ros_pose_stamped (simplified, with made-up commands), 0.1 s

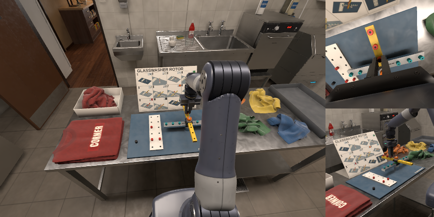R 567 -59 118, 0 0 -100, 0 -100 0, 13. Base. Head -6 45. Camera 22 145 706, 70 -7 -71, -10 -100 0
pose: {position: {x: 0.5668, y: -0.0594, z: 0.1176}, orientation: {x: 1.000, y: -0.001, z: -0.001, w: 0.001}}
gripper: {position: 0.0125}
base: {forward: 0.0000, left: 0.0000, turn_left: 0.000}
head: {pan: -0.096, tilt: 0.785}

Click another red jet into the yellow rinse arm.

pose: {position: {x: 0.5664, y: -0.0595, z: 0.1092}, orientation: {x: 1.000, y: -0.001, z: 0.000, w: 0.001}}
gripper: {position: 0.0000}
base: {forward: 0.0000, left: -0.0001, turn_left: 0.000}
